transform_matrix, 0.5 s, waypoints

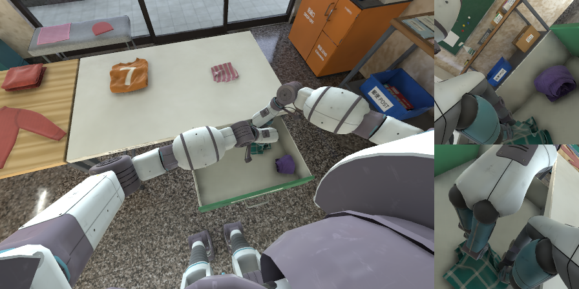R 497 -360 755, 8 -21 -97, 2 98 -21, 0, tips 22 51 153, 30 66 156, 6 59 153. L 420 -345 766, 27 -20 -94, 6 98 -20, 0, tips 19 -48 153, 30 -60 154, 9 -63 156. Base. Head -15 64. Camera 110 -16 1511, 42 -11 -90, -26 -97 0
right matrix: -0.997 0.019 0.075 0.497 0.003 0.977 -0.213 -0.360 -0.078 -0.212 -0.974 0.755; gripper: 0.000; thumb: 0.022 0.051 0.153; index: 0.030 0.066 0.156; middle: 0.006 0.059 0.153
left matrix: -0.961 0.061 0.271 0.420 0.005 0.979 -0.204 -0.345 -0.277 -0.195 -0.941 0.766; gripper: 0.000; thumb: 0.019 -0.048 0.153; index: 0.030 -0.060 0.154; middle: 0.009 -0.063 0.156
base: 0.000 0.000 0.000
head: -0.263 1.116

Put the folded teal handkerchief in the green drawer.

right matrix: -0.993 0.040 0.111 0.501 0.007 0.957 -0.289 -0.349 -0.118 -0.286 -0.951 0.736; thumb: 0.026 0.081 0.139; index: 0.029 0.039 0.144; middle: 0.006 0.053 0.149
left matrix: -0.949 0.095 0.302 0.423 0.006 0.959 -0.282 -0.326 -0.316 -0.265 -0.911 0.744; thumb: 0.026 -0.081 0.139; index: 0.028 -0.039 0.144; middle: 0.007 -0.050 0.149
head: -0.261 1.114
